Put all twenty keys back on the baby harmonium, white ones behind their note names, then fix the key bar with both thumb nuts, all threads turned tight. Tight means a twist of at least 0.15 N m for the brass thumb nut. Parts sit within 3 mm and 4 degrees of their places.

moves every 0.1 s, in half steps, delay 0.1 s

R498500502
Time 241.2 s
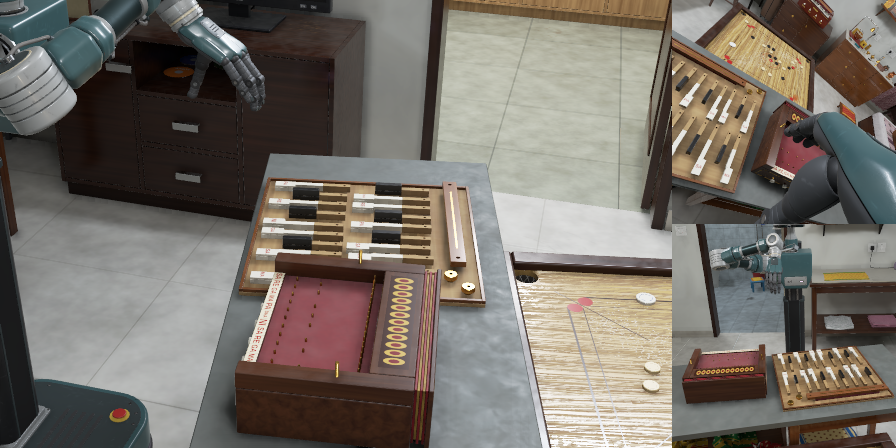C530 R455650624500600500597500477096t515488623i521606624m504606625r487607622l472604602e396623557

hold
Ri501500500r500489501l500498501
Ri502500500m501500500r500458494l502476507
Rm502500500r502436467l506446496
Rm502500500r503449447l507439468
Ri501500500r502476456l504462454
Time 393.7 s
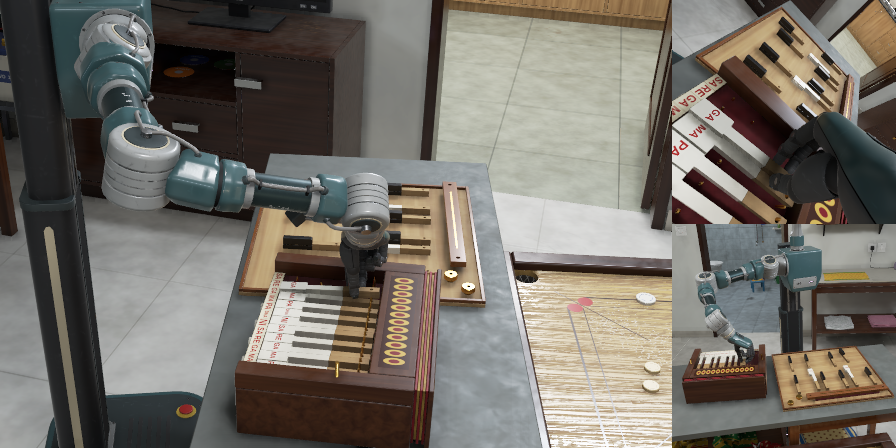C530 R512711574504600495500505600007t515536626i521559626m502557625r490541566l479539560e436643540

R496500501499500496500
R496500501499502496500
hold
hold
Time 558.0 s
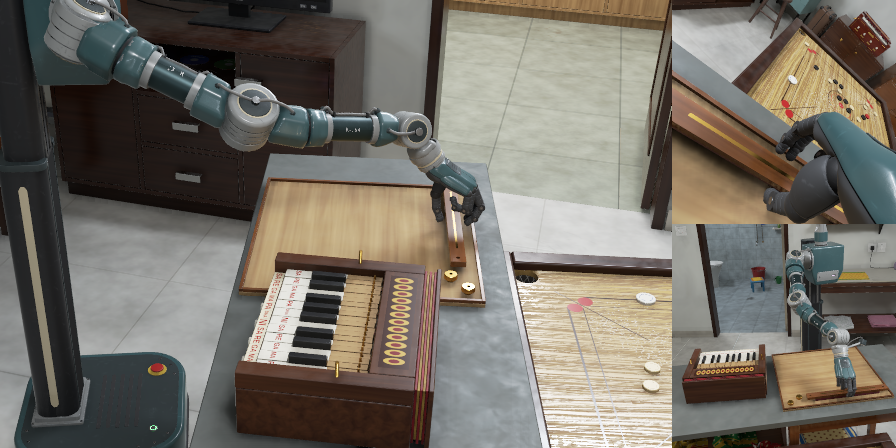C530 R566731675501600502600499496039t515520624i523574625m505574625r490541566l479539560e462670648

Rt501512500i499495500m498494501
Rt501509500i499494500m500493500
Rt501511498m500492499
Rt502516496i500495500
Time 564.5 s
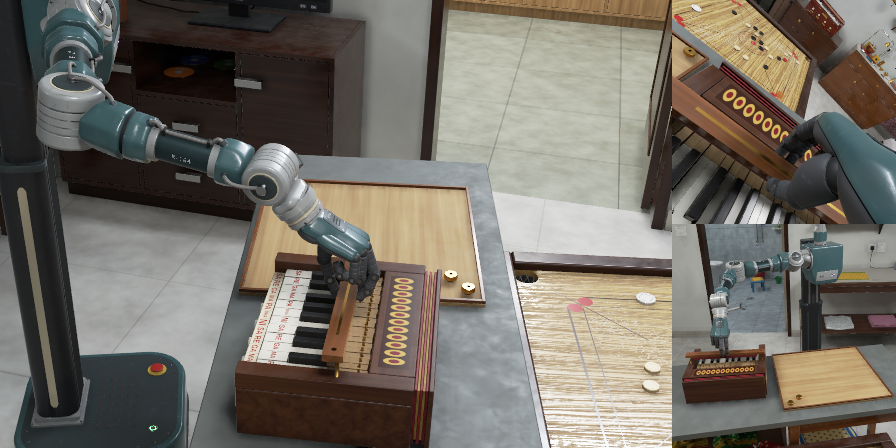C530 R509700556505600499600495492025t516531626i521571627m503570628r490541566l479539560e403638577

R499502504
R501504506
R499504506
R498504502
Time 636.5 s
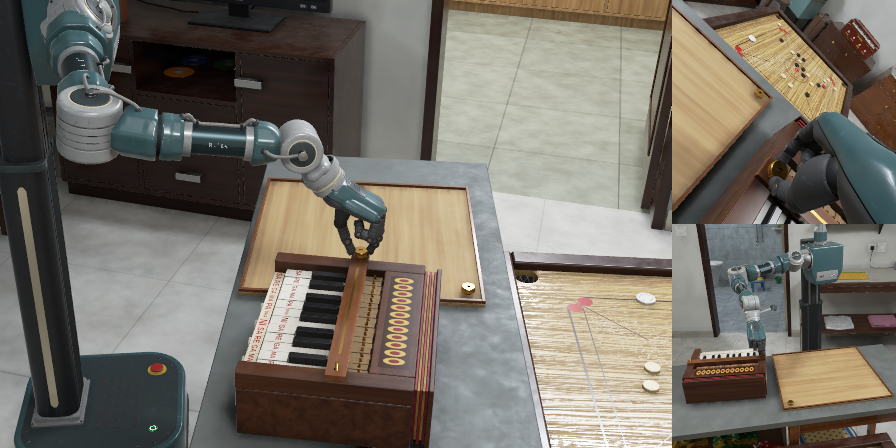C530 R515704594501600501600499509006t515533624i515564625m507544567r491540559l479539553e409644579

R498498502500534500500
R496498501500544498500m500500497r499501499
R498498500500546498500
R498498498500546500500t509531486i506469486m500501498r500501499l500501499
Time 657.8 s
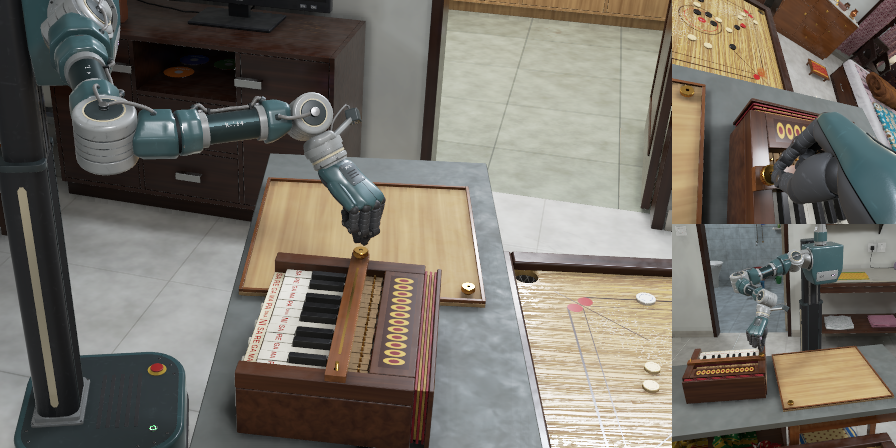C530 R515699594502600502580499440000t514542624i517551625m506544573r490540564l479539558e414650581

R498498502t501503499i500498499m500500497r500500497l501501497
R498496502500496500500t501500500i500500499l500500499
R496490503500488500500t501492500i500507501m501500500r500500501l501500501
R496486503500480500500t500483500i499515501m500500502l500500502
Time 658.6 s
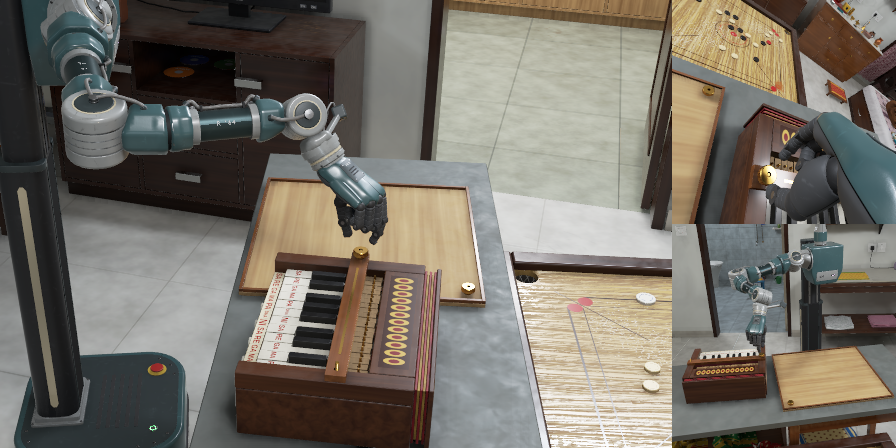C530 R515697594502600502593499463020t515522624i515572626m506543573r490541565l479540559e410646579

R496496503498464500500l500499501
R497498505498464500500
R498500502500464500500
R496500503500464500500t500501500
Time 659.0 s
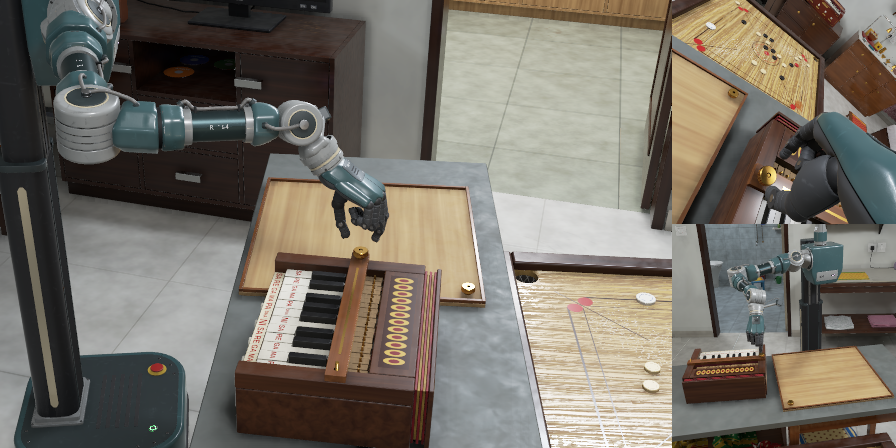C530 R515697594501600502599499489021t515522624i515572626m506544574r490541566l479539560e408644579

R496498503500464500500
R496498503500470500500
R498498502500484500500
hold
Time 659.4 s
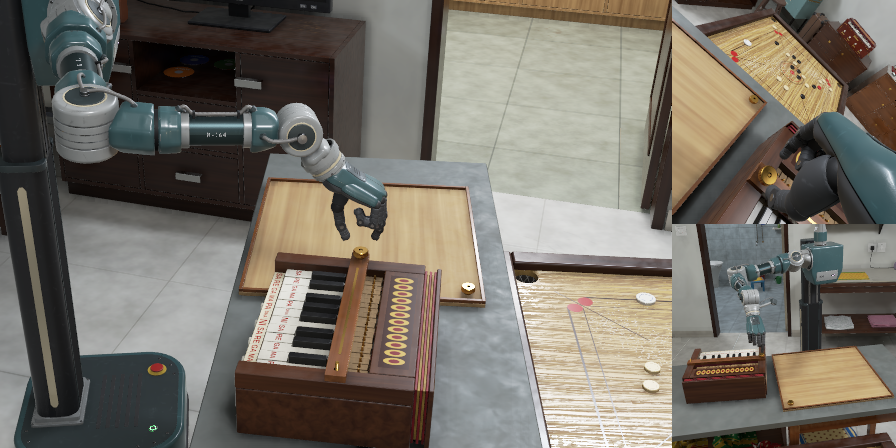C530 R515697594501600502600499509020t515523624i515572626m506544574r490541566l479539560e408644579

hold
R496512503
R496526503
R496532503
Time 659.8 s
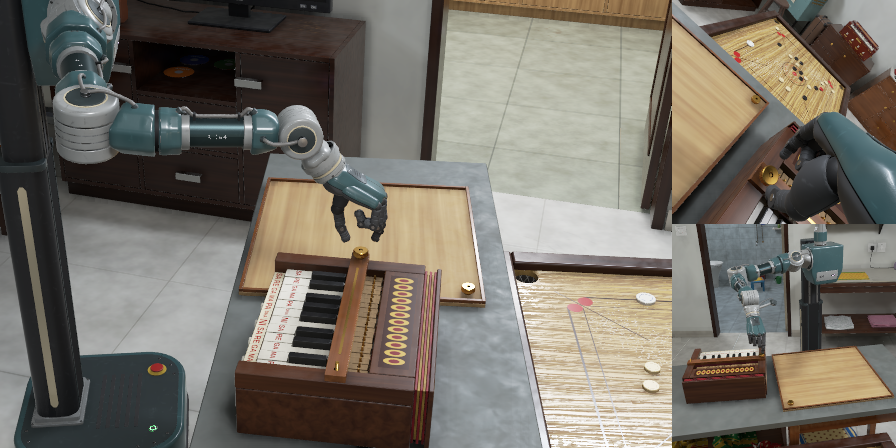C530 R515700594501600502600499509020t515523624i515572626m506544574r490541566l479539560e408645579

R498526500
R498516502
R498508502
R496502503
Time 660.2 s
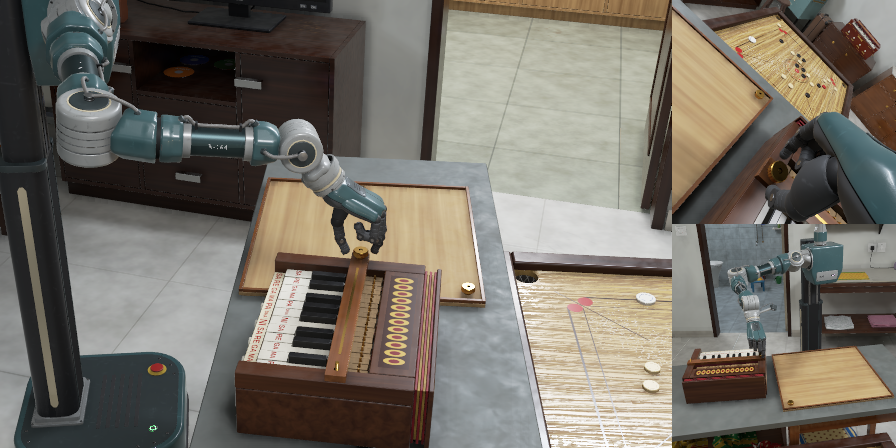C530 R515704594501600502600499509020t515523624i515572626m506544574r490541566l479539560e409646579

hold
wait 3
R498498500
hold
hold
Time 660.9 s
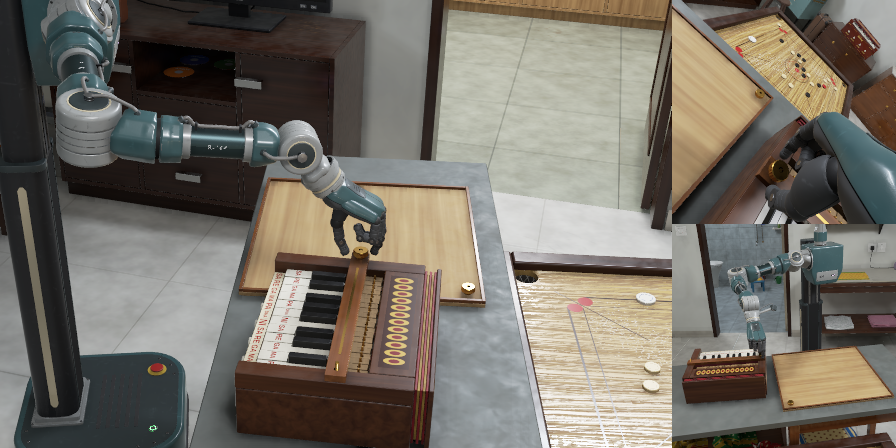C530 R515704594501600502600499509020t515523624i515572626m506544574r490541566l479539560e409646579

hold
hold
R497498505
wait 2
R498498502
hold
Rt500502500i500495499
Rt500504500i500493499
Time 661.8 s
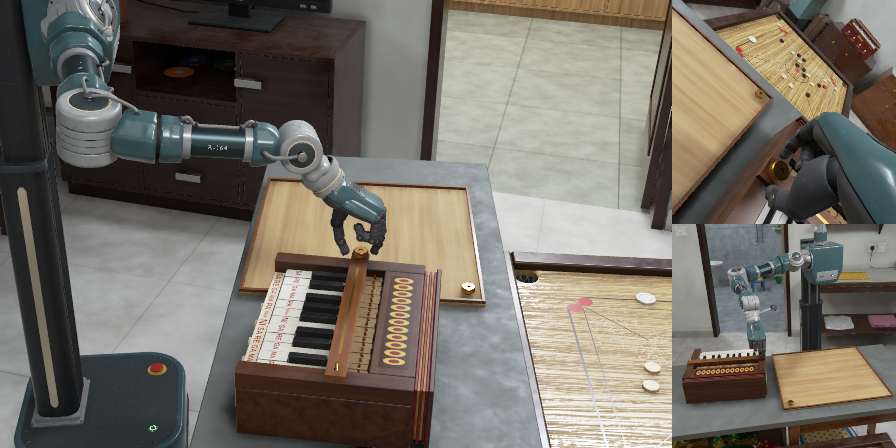C530 R515704594501600502600499509020t515523624i515571626m506544574r490541566l479539560e409646579

Ri500494500
Rt500503500i500496500
Rt500503500i500501500
Rt500503501i500502500
Rt500503500
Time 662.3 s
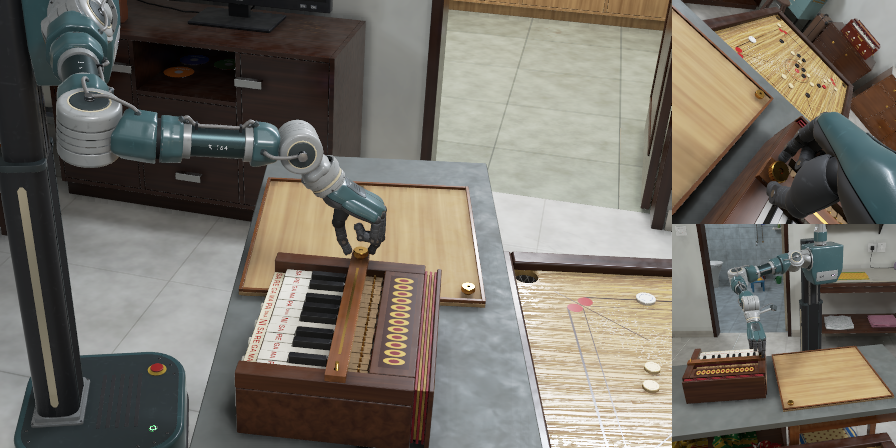C530 R515704594501600502600499509013t515527624i515568626m506544574r490541566l479539560e409646579

Rt500504500
Rt500505500
hold
Rt501505498i501493498
Rt501515495i502483495m500500497r500500498l500501498
Rr500500497l501500497
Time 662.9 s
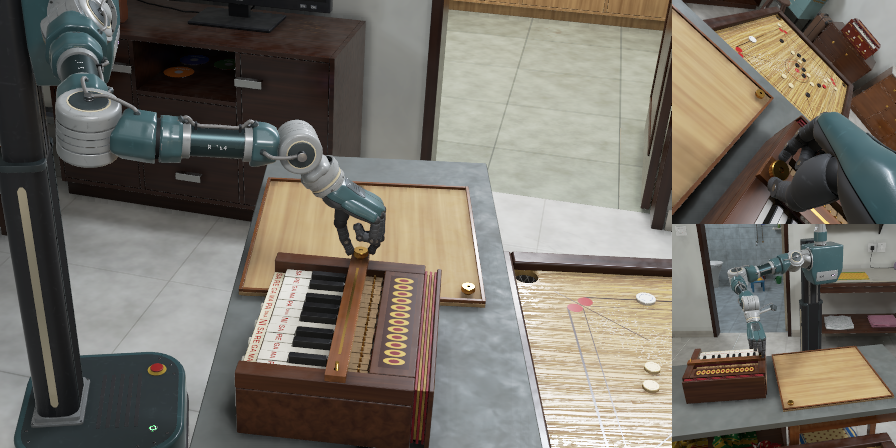C530 R515704594501600502600499509008t515532624i515566625m506544573r490541565l479539559e409646579

Rm500500497l501501497
Rt501515495i502485496m500500497r500500497l501501497
Rt501516495i502484496m500500497r500500497
Rt501516494i502484495m500500497l500500498
Rt502517494i503482495m500500497r500500497l500500498
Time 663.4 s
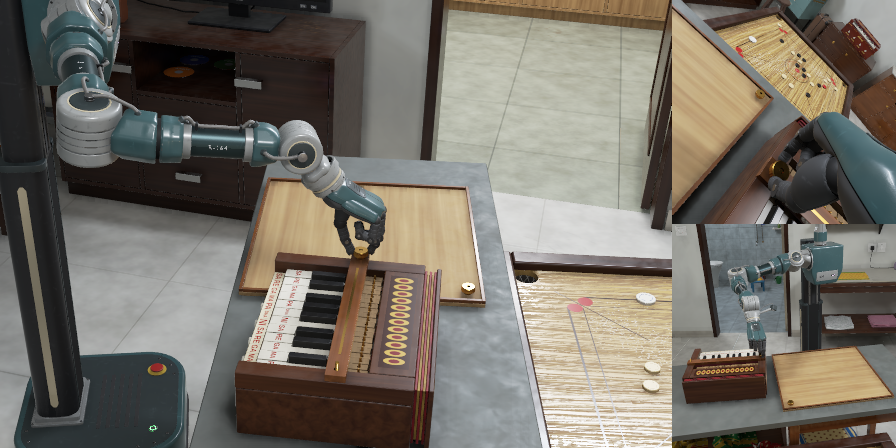C530 R515704594501600502600499509008t515532624i515566625m506544569r490541561l479540555e409646579

Rt501518494i503482494m500500497l500500498
R496498503500502500500i503481494m500500497r500501497l500501498
R496496503500518500500t502519493m500500497l500501498
R498496500500534500500t502520493i503480493
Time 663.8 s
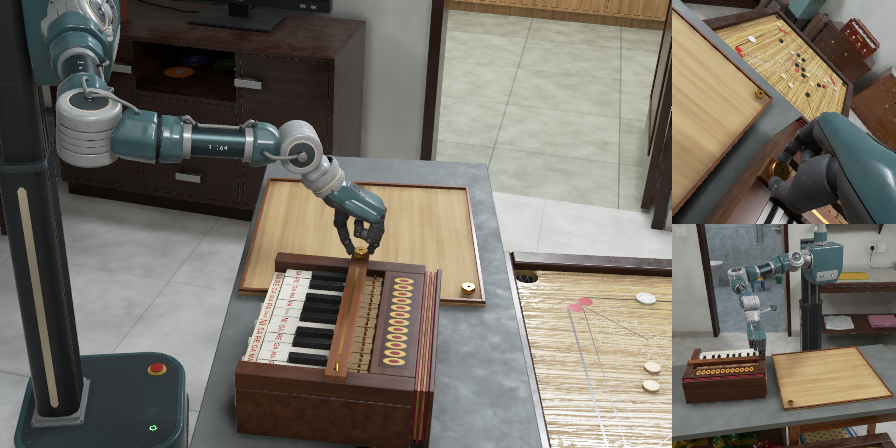C530 R515704594501600502600499504007t515532624i515565625m506544565r490541558l479541552e409646579

R498496500500542500500m500501498r499501499l500501498
R496496503500546500500t503517494i503483494r499501499
R496498503500546500500t504514496i502487496m500501499
R496496501500544500500t505517494i502483494r500501499
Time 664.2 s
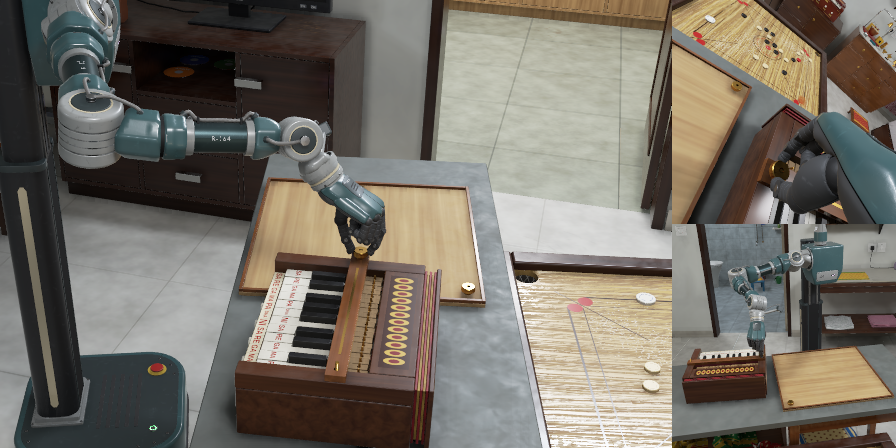C530 R515704595501600502596500472007t512533624i516565625m506545563r490542556l478542551e410647579

R496496501500542500500t507520493i502480493
R496496503500538500500t508523491i503477491
R496496503500528500500t510526489i504474490
R496498501500518502500t511529487i504471488
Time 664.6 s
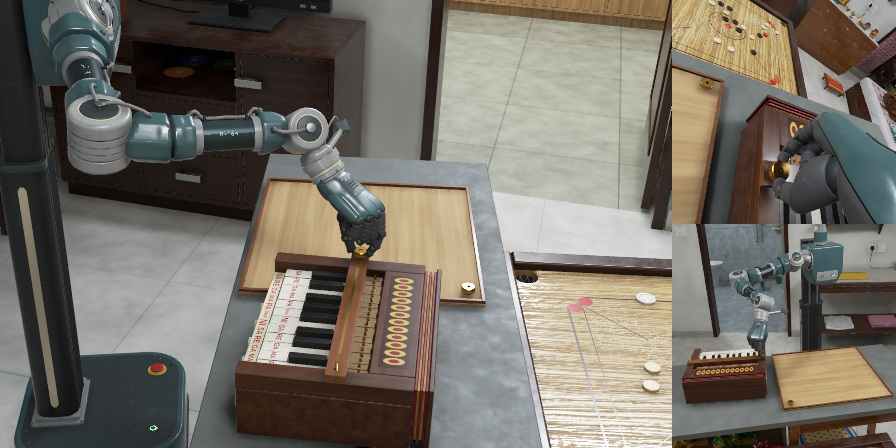C530 R515704594501600502586500449006t510534623i518564625m506545563r490543556l478542551e412650581

R496498503500512502500t512530486i502470486
R497498505500512500500t511526489i499472488
R496498503498512500500t513527488i501471487
R494504501498512502500t507523490
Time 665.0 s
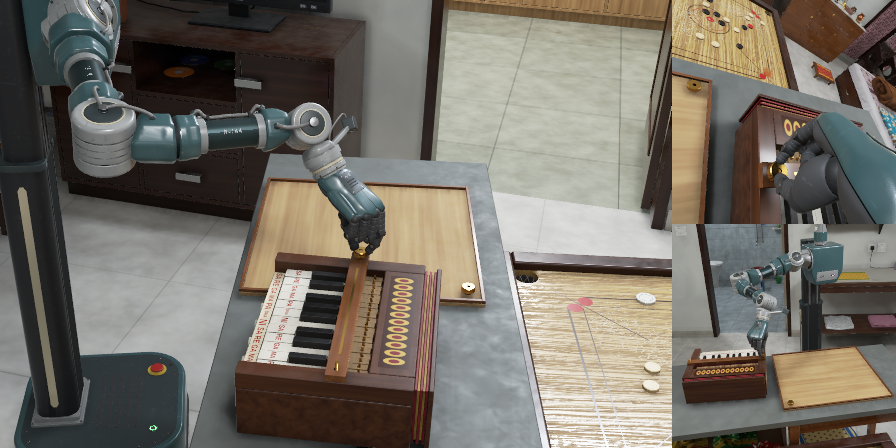C530 R515703594502600502581500441000t512538622i516561624m507545563r490543556l478542551e414651582

R494508503500512502500t506523489
R498498500500500500500t507524489i505474488
R496498501500494500500
hold
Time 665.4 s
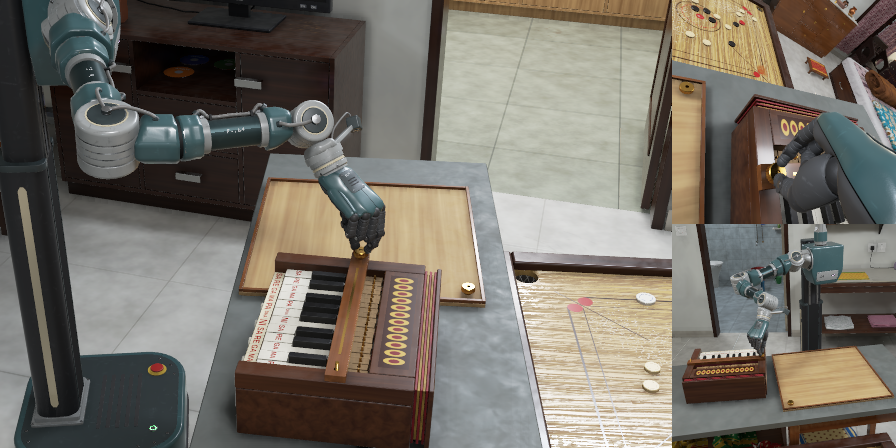C530 R515703594502600502580499440000t512538622i516560624m507545563r490543556l478542551e414651582

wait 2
R496494503
R496488503
R496478503
R496470503
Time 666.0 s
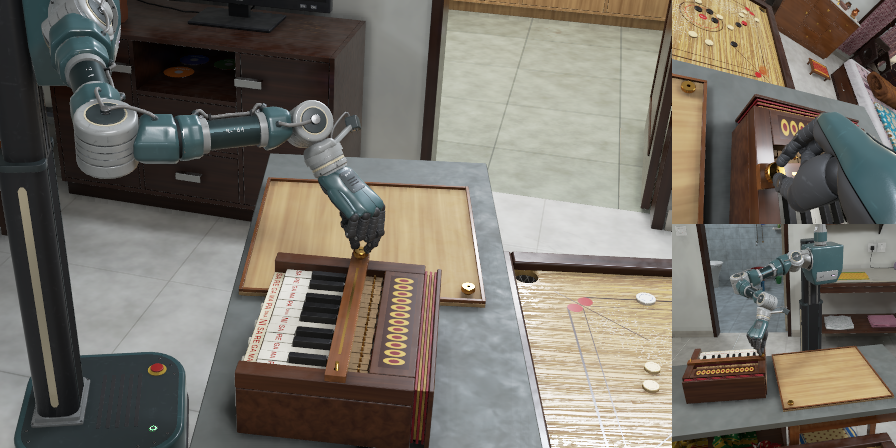C530 R515701594502600502580499440000t514545620i517553622m507545563r490543556l478542551e414651582

R497480505t504520490i504479489
Rt505521490
Rt501493504i498508503m500499512r500498510l501497509
Rt502495504i499505503
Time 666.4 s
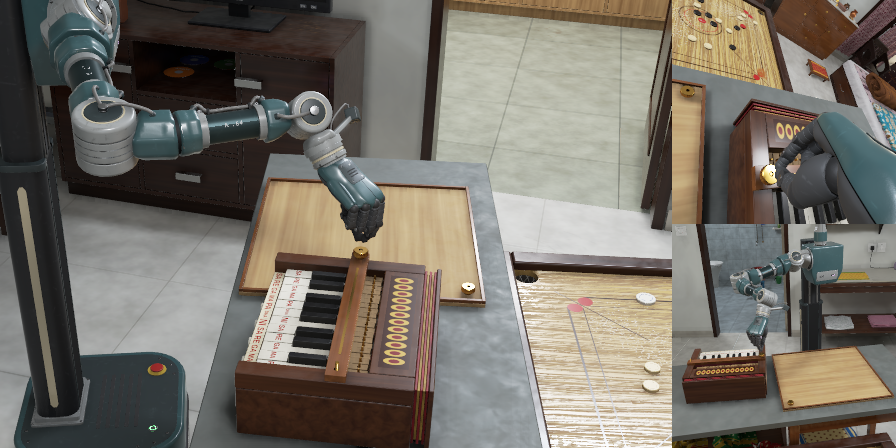C530 R515699594502600502580500440000t514544621i517554623m507544565r490542558l478541552e414651582

R496498503t501497504i499504503
Rt501501502i500500502r500500503
R498498502t500503500i500497500
Ri500494500
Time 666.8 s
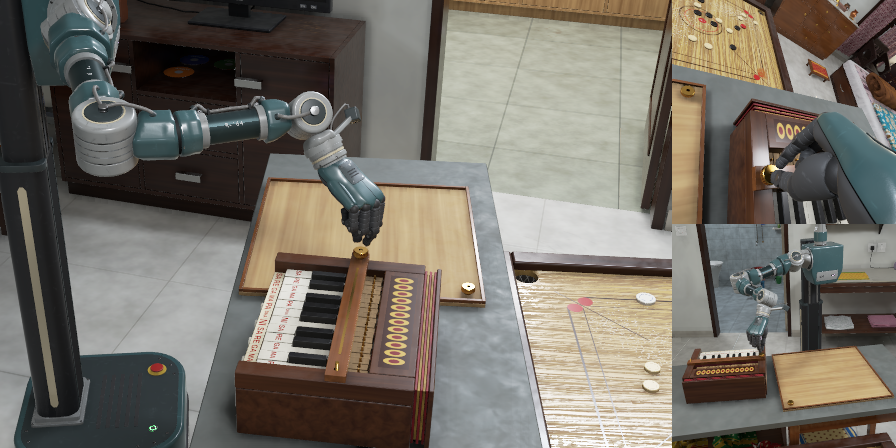C530 R515699594502600502580499440000t515542625i516557626m507544574r490541566l479539559e414651582

R498498500i501494500
Ri501494499
Rt502515495i503485494m500500498r500500498l500501499
Rt503523491i504478490m500500497r500500497l501500497
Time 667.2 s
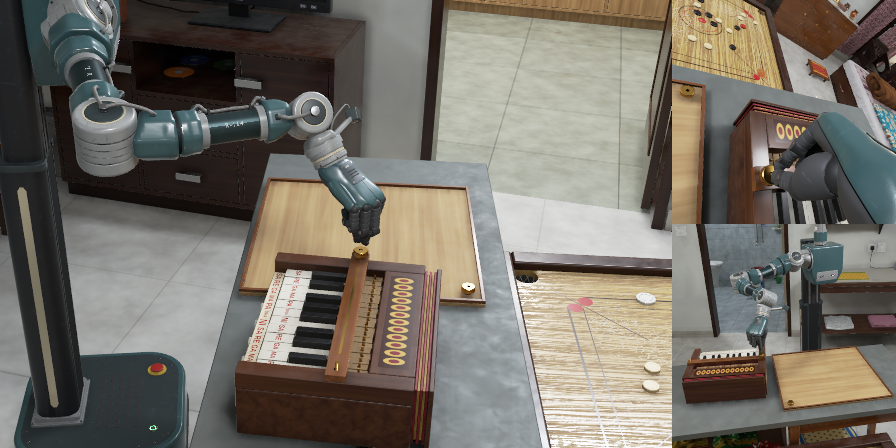C530 R515699594502600502580499440000t515541625i517551625m507544574r490541566l479539559e414651582

Rt500503499i499500500m500500497r500500497l501500497
Rt500502499i499502500m500500497r500500497l500500498
R498496502500498500500t501502499i501499500
R496490503500490500500t501496500i500504501m500499500r500500501l500500501
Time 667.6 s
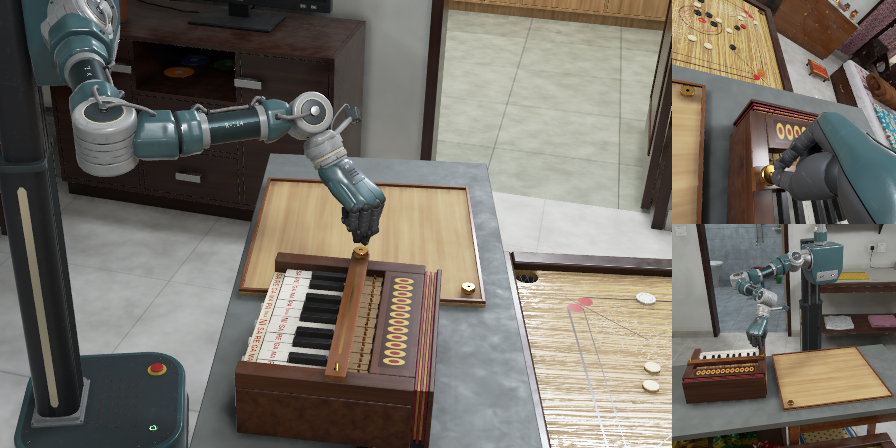C530 R515699594502600502580500440000t514541624i516553626m507544570r490540562l479539556e414651582

R496486503500480498500t501486500i499513500m500499503l500500502
R496490501500472498500t500481500i498517500m500500504r500500502
R496496501500466500500i498518500r500500502l500500502
R498498500500464500500t500492500i499509499r500500502
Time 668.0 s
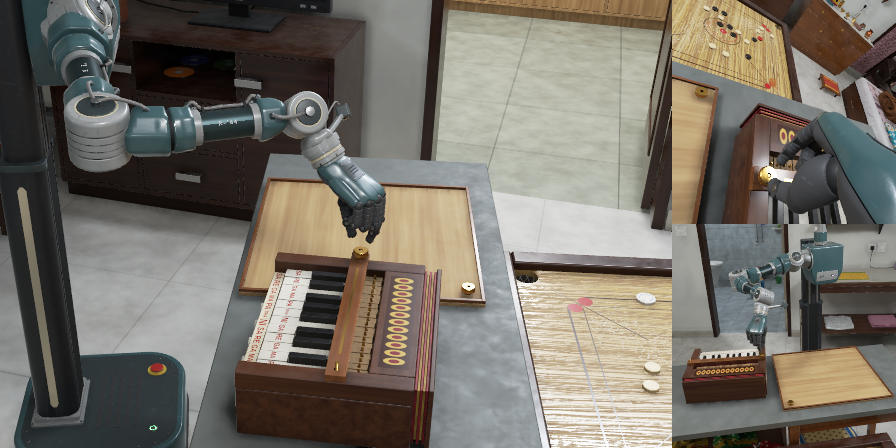C530 R515697594502600502590499457017t514525625i515569627m507544574r490540564l479539558e411647580

R498498502500464500500
R496498503500466500500i500499499
R496498503500466500500
R496498503500464500500
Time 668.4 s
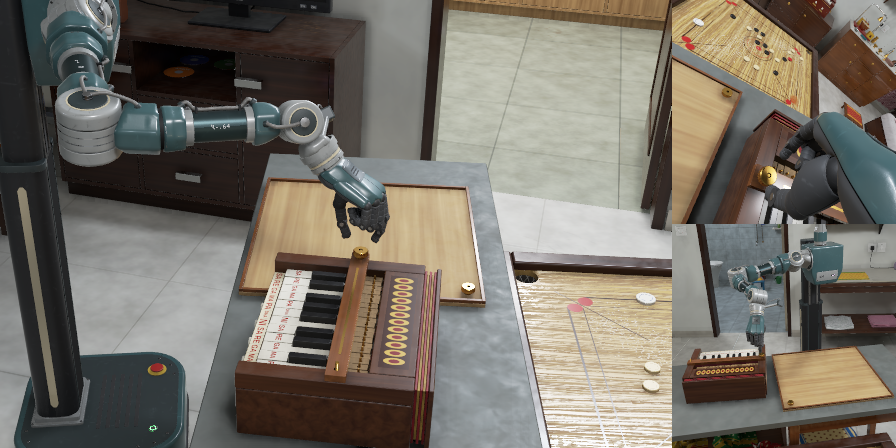C530 R515697594501600502598499481020t515522625i515572626m507544574r490540566l479539559e409645579

R496498503500464500500
R496498501500464500500
R496498503500468498500
R498498502500482498500
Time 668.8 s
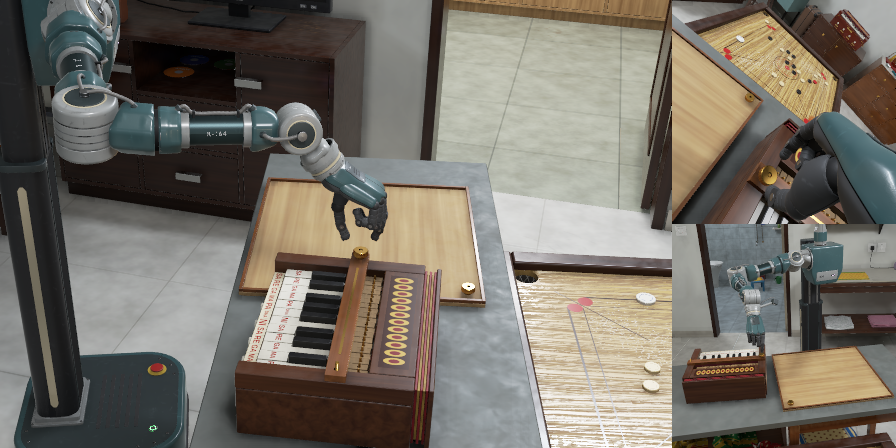C530 R515697594501600502600498507020t515522625i515572626m507544574r490540566l479539559e408644579

hold
hold
R496512503
R496526503498500502500
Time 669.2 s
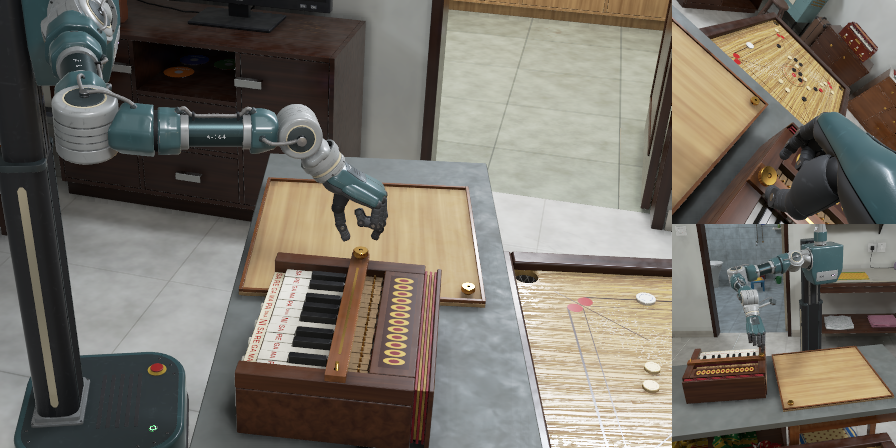C530 R515698594502600502600498509020t515522625i515572626m507544574r490540566l479539559e408644579

R496532503
R498528502
R498518502
hold
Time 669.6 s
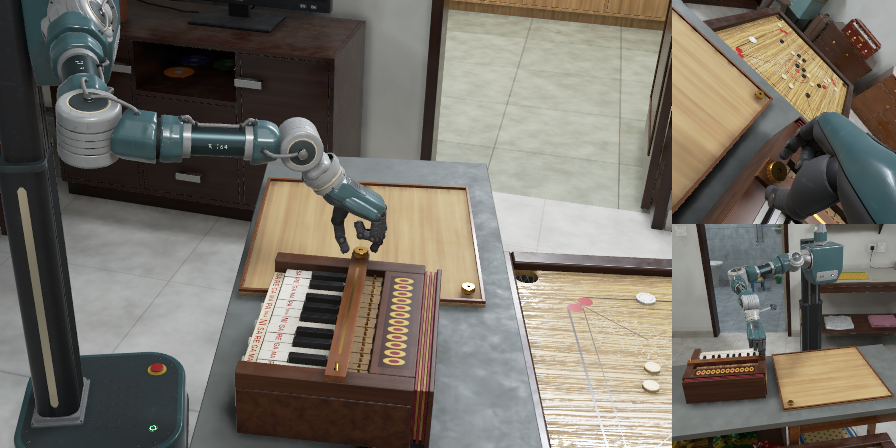C530 R515704594500600502600499509020t515522625i515572626m507544574r490540566l479539559e409646579

R496500503
hold
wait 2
R498498500
hold
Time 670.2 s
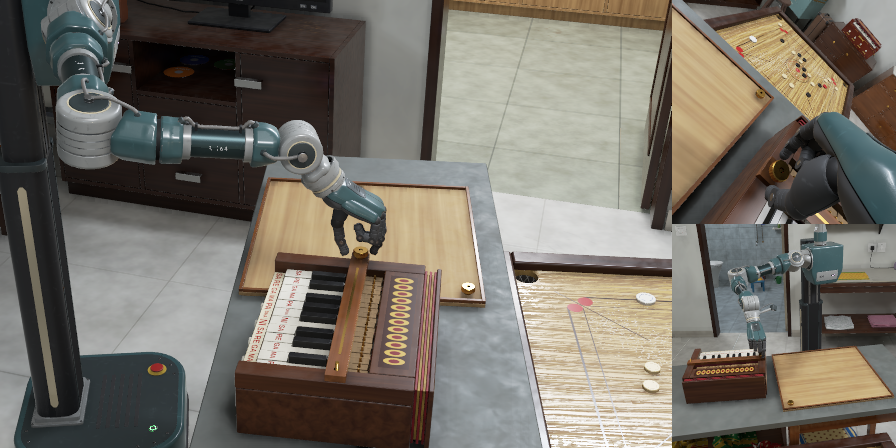C530 R515704594501600502600499509020t515522625i515572626m507544574r490540566l479539559e409646579

R498498500
hold
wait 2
Rt500506500i500495500
hold
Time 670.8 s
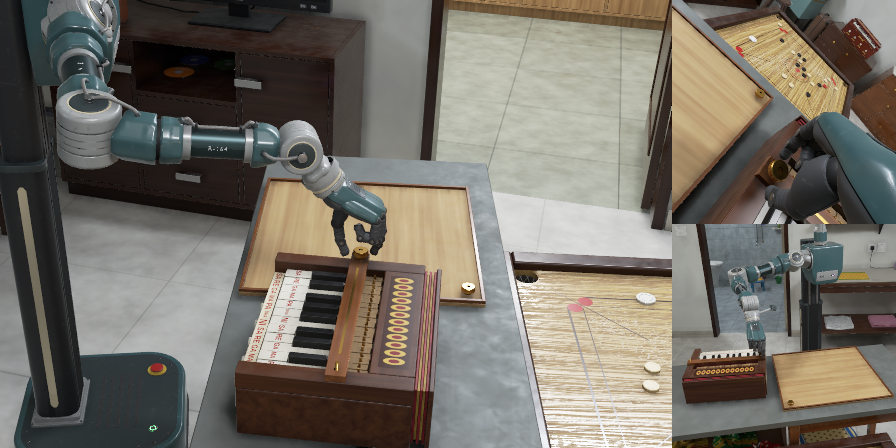C530 R515704594501600502600499509019t515523625i515571626m507544574r490540566l479539559e409646579

Rt500506500i500495500
Rt500505500i500494500
Rt500505500i500499500
Rt500505500
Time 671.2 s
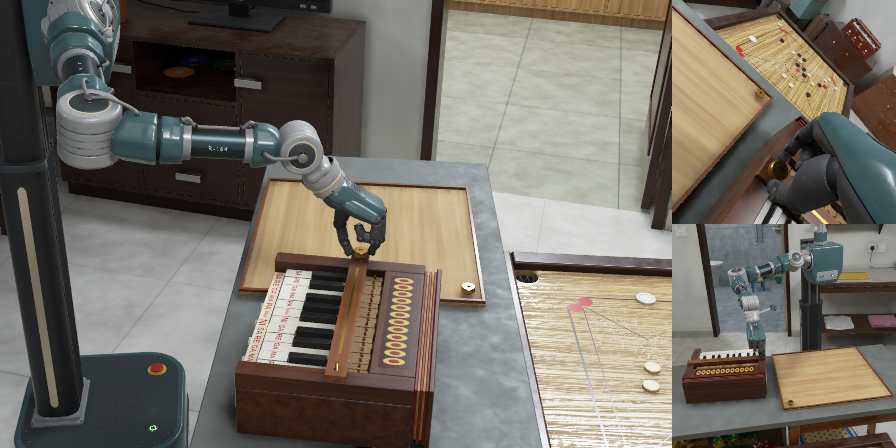C530 R515704594501600502600499509010t515530625i515567626m507544574r490540566l479539559e409646579

Rt500506498i501490498
Rt502518494i504478493m500500497r500500498l500500498
Rt502519493i504476492r500500497l501500497
Rt501517494i503478493m500500497
Rt501521492i503476491m500500497r500500497l501501497
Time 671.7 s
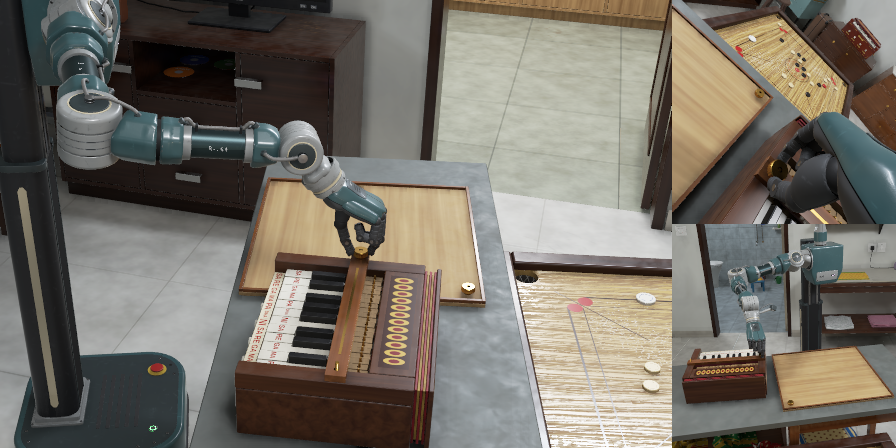C530 R515704594501600502600499509008t516532624i515565626m507544571r490540563l479539557e409646579

Rt501524490i504473489m500500497r500500497
Rt502525490i505472489m500500497l500500498
Rt502528488i506469486m500500497r500500497l500500498
Rt503531486i507466484m500500497l500500498
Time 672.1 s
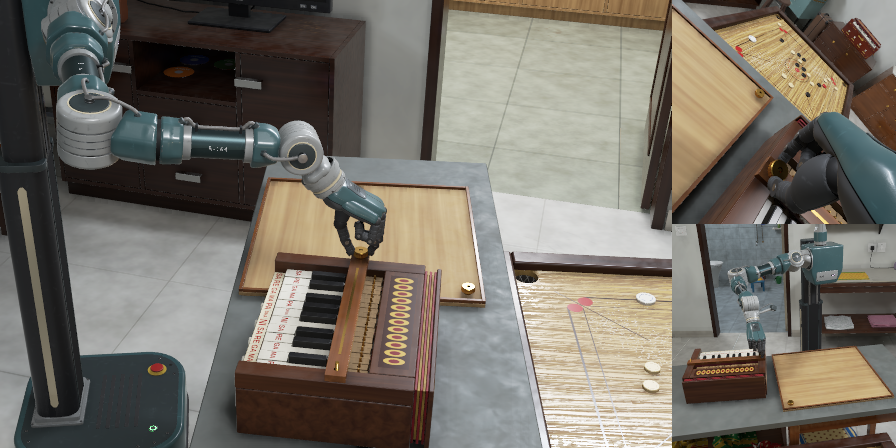C530 R515704594501600502600499509007t516532624i516565626m507544568r490540560l479540554e409646579

R497498505500510500500t502531486m500500497r500501497l500501498
R496496503500526500500m500500497l500501498
R496496503500538500500m500500497
R498496502500546500500m500501498r499501499l500501499
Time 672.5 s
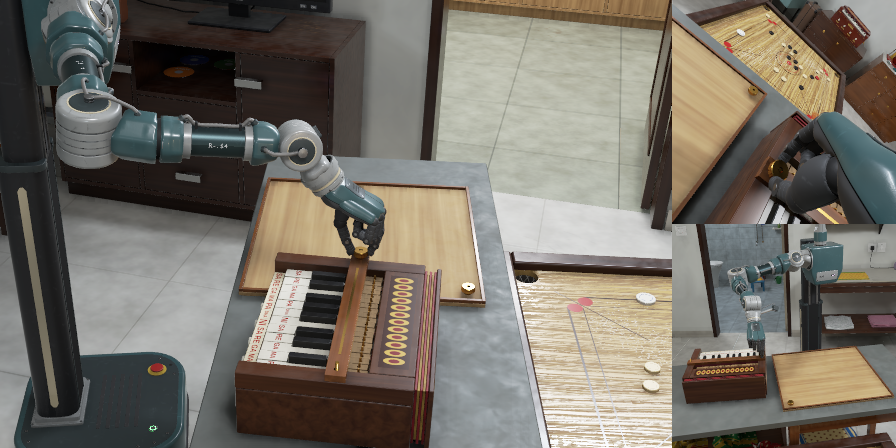C530 R515704594501600502600499493007t513533624i515564625m507544564r490541557l479541552e409646579

R496496501500546500500
R496496501500544500500
R496496499498542500500t510530487r500501499
R496496499498542500500
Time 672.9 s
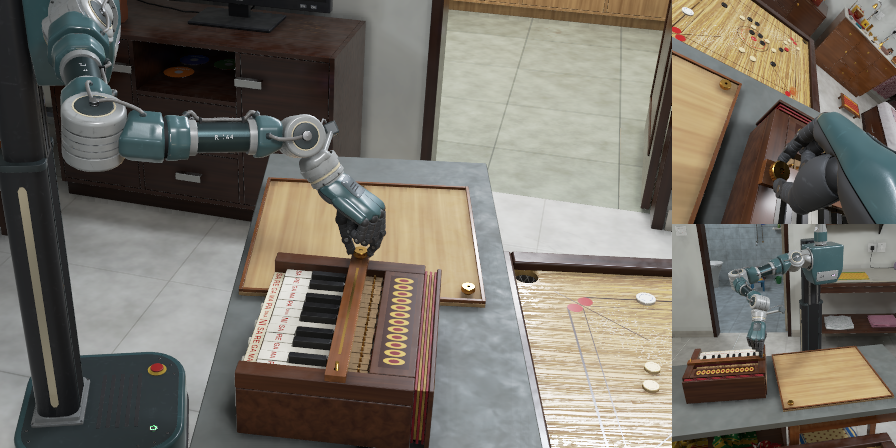C530 R515704594501600502592500462006t508533623i515564625m507545563r490542556l478541551e411649580

R496496499500540502500
R494496501500536502500t514531486i506468485
R494496499498530502500
R492496499498522502500
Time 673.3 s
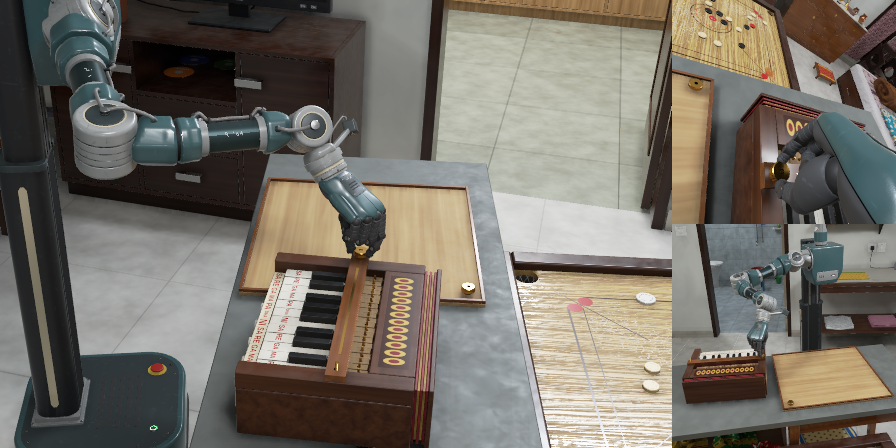C530 R516704594501600502580500440006t507533623i516563625m507545563r490542556l478542551e414653582

R492496499500516500500t517531486
R496498503500498500500
Rt518531486
hold
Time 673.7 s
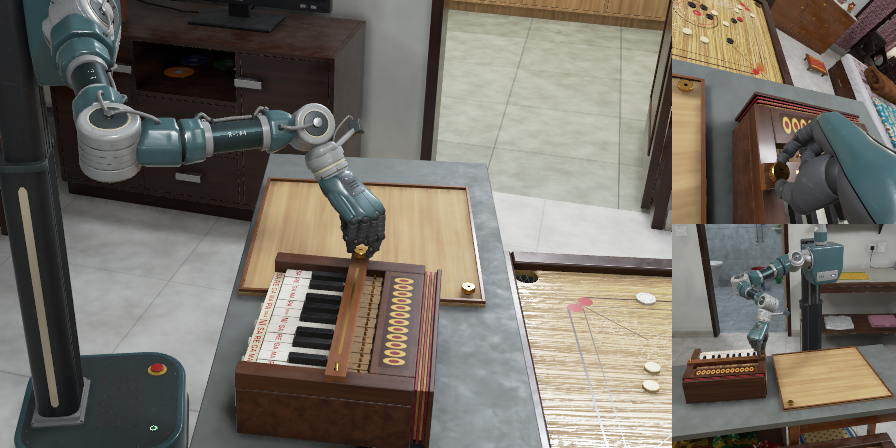C530 R515704594502600502579500438006t507533623i516563625m507545563r490542556l478542551e414653582

Rt519531486i505469486
hold
R496498501500498500500t514524491i503476491
R496498501500490500500t505509498i501491498
R496496501500480500500t499500500i500501500
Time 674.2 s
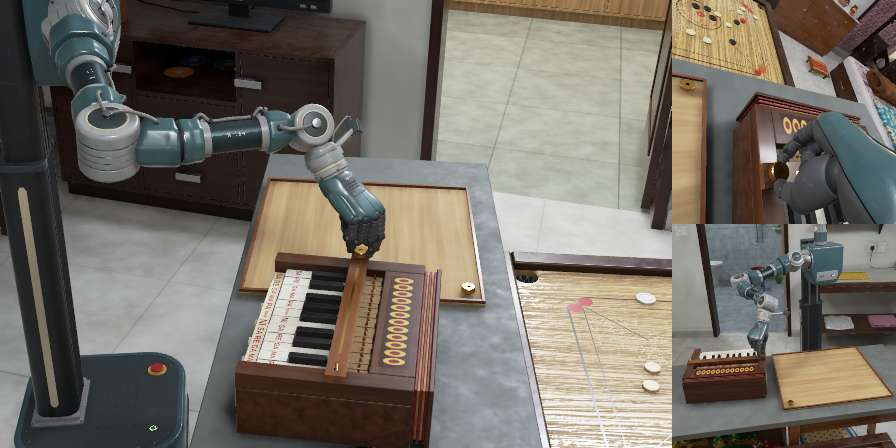C530 R515704594502600502580500440007t508533623i516563625m507545563r490542556l478542551e414653582

R496498501500474500500t500499500i500501500
R496498501498472500500t500498500i500501500
R498494500498472500500i500502500
R498490502500472500500t500497499i500503499
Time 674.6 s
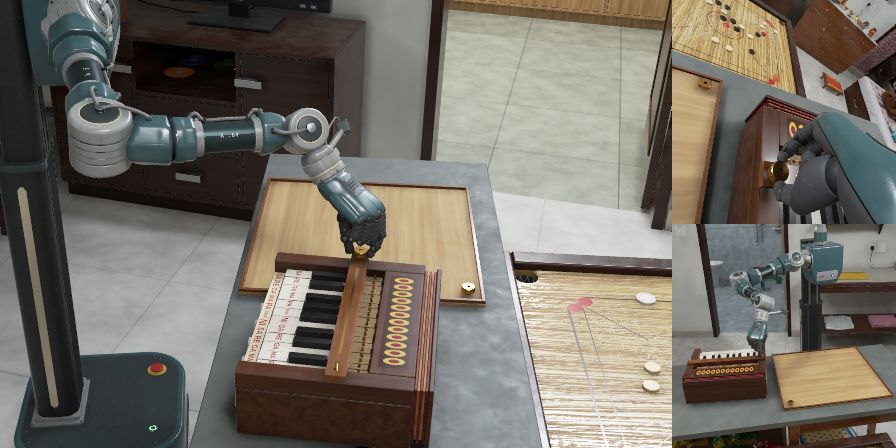C530 R515704594501600501590499456010t508530624i517566626m507545563r490542556l478542551e411650580

R498480502500470500500
R498468502500472498500t502496500i500501500m500499502r500499502l500499501
R499456504502484498500t504497501i499499500m500499506r500499504
R498452511500492500500t506499501l501498505
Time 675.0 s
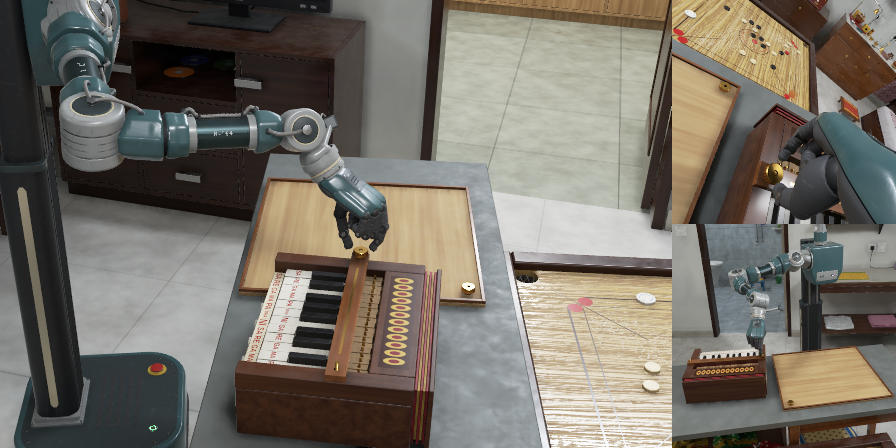C530 R515700594502600501597499475015t509527623i516568625m507545564r490542557l478541552e409646579

R496460523500490500500i499499500m499500506r500499506l501499504
R496474537500482500500m499500506
R495484545500474500500t502500500r500499505l500500502
R494490550500468502500r500500502
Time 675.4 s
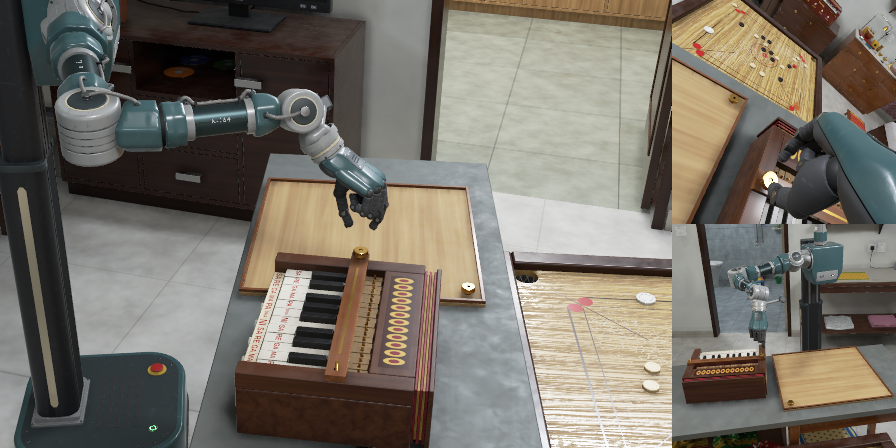C530 R515692599502600502599499485014t514526624i515568625m506544572r490540563l479540556e410646579

R494494552498468500500r500500502l500500502
R494496552500470500500m500500501
R495496545500474500500l500500502
R496496535500480500500
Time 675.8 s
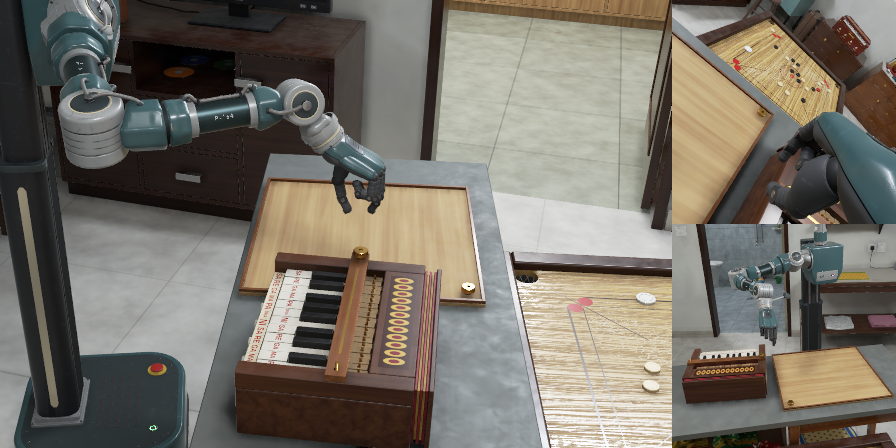C530 R514691610501600501600499507014t515526624i515568625m506544574r490540566l478540558e411647580

R495496521500488500500
hold
hold
hold
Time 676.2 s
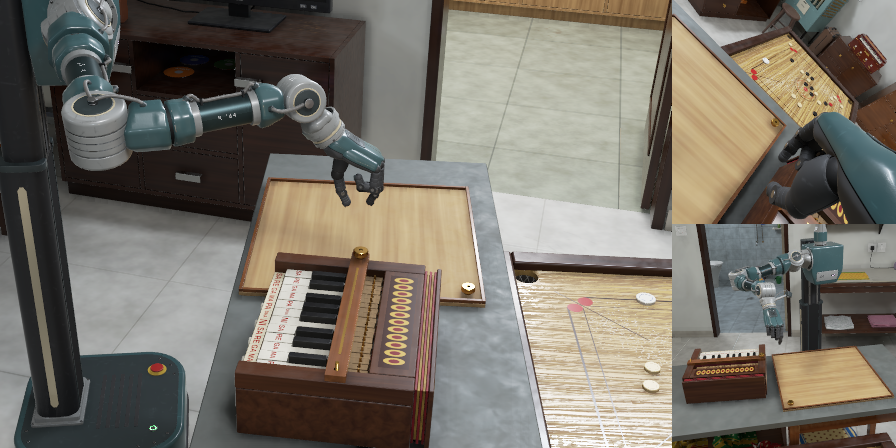C530 R514691613501600501599499515014t515526624i515567625m506544574r490540566l478539559e412647580

B500498500
B501493500
B502486501
B504478501
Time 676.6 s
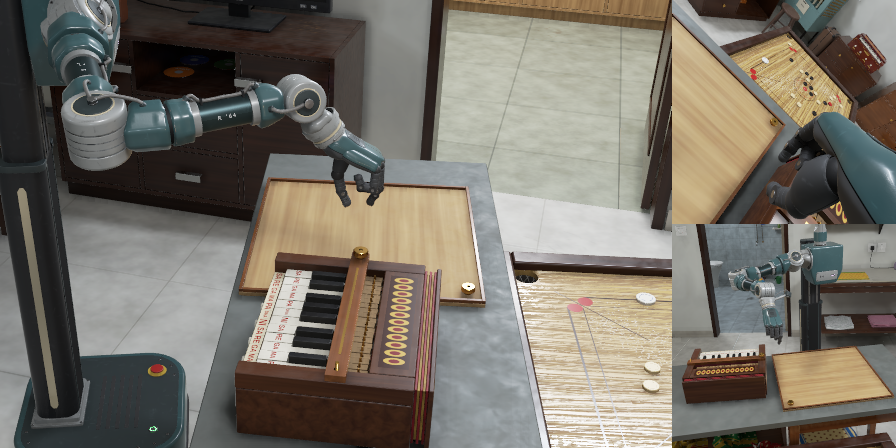C530 R514691611501600501599499515014t515526624i515567625m506544574r490540566l478539559e412647578

B505471501
B506466500
B506461500
B506457501
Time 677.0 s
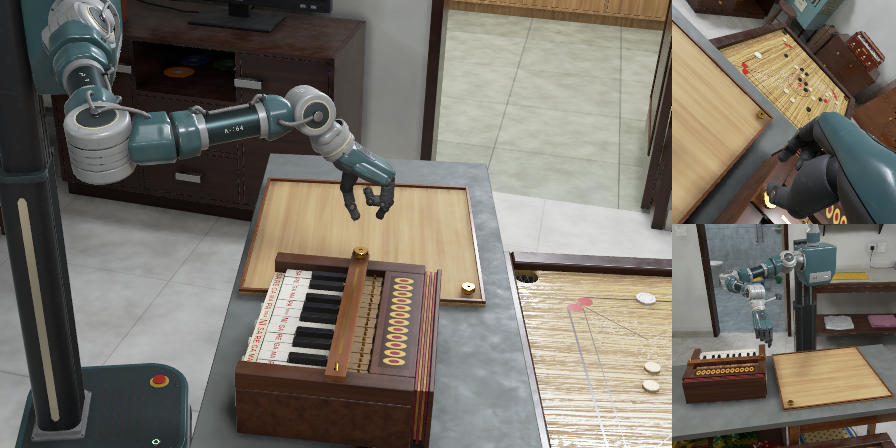C530 R519691597501600501599499515014t515526624i515567625m506544574r490540566l478539559e417647564

B507455501
B507454501
B508454501
B507455501
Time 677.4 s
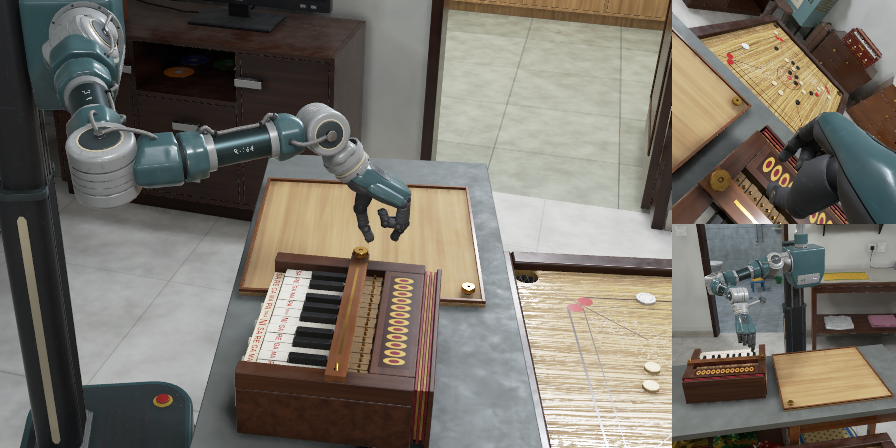C530 R525691578501600501599499515014t515526624i515567625m506544574r490540566l478539559e423647545

B507458501
B506461501
B505466501
B504471500
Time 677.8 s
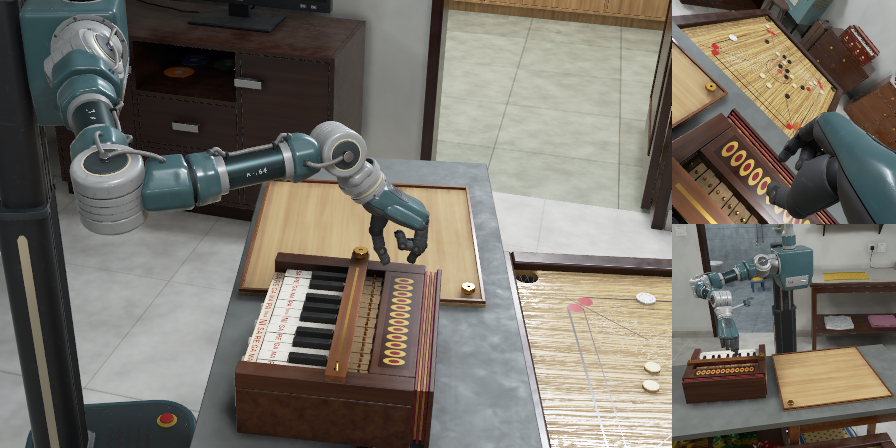C530 R530691562501600501599499516014t515526624i515567625m506544574r490540566l478539559e428647529

B504478500
B503485500
B501493500
hold
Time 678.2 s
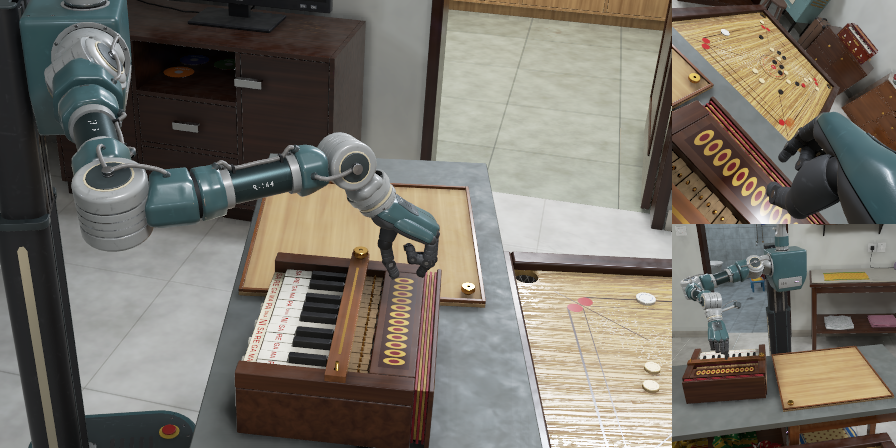C530 R532691555501600501599499516014t515526624i515567625m506544574r490540566l478539559e430647522

hold
hold
hold
hold
